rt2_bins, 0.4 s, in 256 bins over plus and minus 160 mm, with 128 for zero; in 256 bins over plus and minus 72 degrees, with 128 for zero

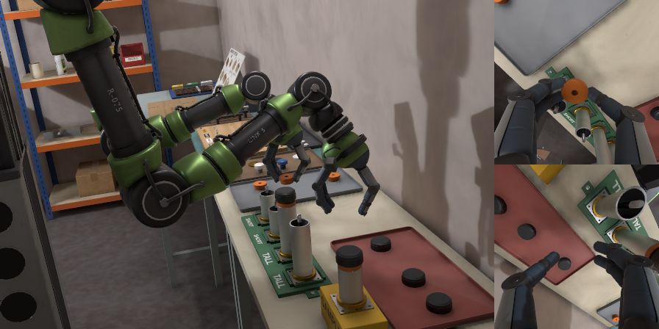R 523 -205 986, -3 3 -100, -73 68 4, 51, tips 0 -35 146, 12 33 146, -12 33 146. L 522 103 951, -2 2 -100, 68 -73 -3, 30, tips 0 23 144, 12 -24 146, -12 -25 146. Base. Camera 68 -1099 1439, 27 91 -33, 94 -31 -10

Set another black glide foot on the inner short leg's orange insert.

0 167 80 92 128 128 128 152 128 128 128 128 128 128 128 128 128 96 80 141 128 129 123 223 128 128 128 128 128 128 128 128 128 128 128 128
